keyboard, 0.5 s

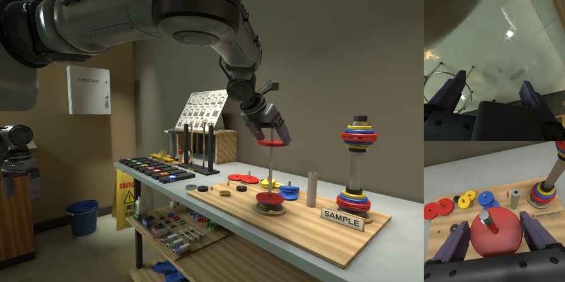R 187 73 701, 54 71 45, 65 -1 -76, 83. L -657 286 780, 0 100 0, 99 0 -16, 94. Base. Camera 309, 0 12 99, 100 -1 0

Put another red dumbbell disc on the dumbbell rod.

R> f110 s1 x10
